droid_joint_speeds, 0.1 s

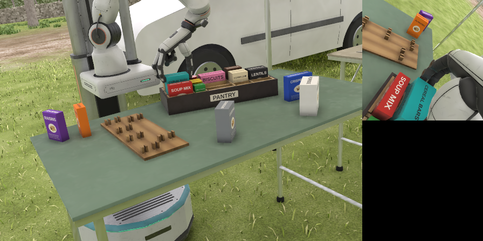R joints -44 14 121 -46 95 131, 362 172 138, 0 -1 -100, -30 -96 0, 89, tips 21 10 177, 33 120 178, 9 120 178, -14 60 79, -31 60 72. Torso joints 516. Base. Camera 1699 -524 491, -83 43 -34, 50 86 -12

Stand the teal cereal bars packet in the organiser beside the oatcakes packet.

[0.00, 0.07, 0.03, 0.04, -0.13, 0.08, 0.45, 0.000, 0.000, 0.000, 0.000, 0.000, 0.000, 0.000, 0.000, 0.000, 0.000, 0.000, 0.000, 0.000, 0.000, 0.000, 0.000, 0.000, 0.000, 0.00]
